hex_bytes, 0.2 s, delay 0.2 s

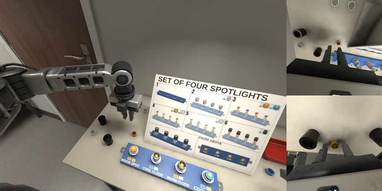R 388 489 -19, 1 98 -20, 100 0 6, 44. L -63 394 302, 0 100 -1, 95 0 -32, 19. Base. Camera 507, 0 67 74, 100 0 0

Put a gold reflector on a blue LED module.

8027FD806800800800D0E800800800800800800D46800800800
